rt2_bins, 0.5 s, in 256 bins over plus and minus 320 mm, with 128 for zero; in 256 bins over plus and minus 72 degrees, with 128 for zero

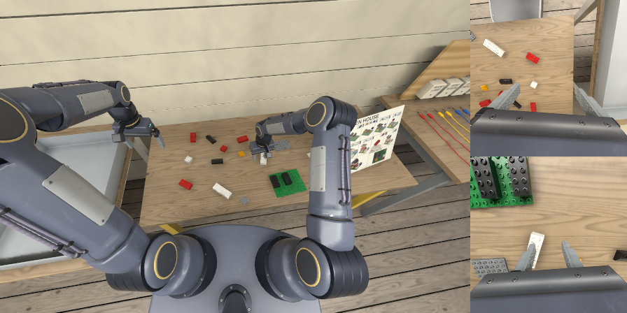R 548 -113 67, -1 0 -100, -30 95 0, 50. L 437 345 307, 0 0 -100, 0 100 0, 110. Base. Camera 44 3 835, 55 1 -83, 2 -100 0

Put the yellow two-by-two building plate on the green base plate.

0 149 160 126 128 128 129 138 128 128 128 128 128 128 0 128 128 128
